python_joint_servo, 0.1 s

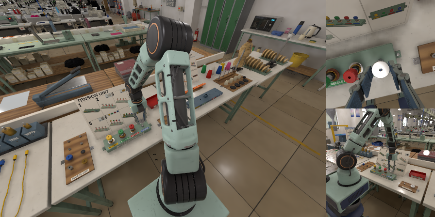R joints 29 35 25 111 -24 38 12, 484 -67 104, 1 -1 -100, -1 -100 1, 41. Torso joints 387. Base. Camera -14 90 725, 58 -39 -71, -56 -83 0
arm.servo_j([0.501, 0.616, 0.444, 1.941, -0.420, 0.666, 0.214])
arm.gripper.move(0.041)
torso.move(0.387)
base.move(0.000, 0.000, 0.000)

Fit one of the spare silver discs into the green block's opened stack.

arm.servo_j([0.476, 0.663, 0.412, 1.942, -0.448, 0.616, 0.235])
arm.gripper.move(0.038)
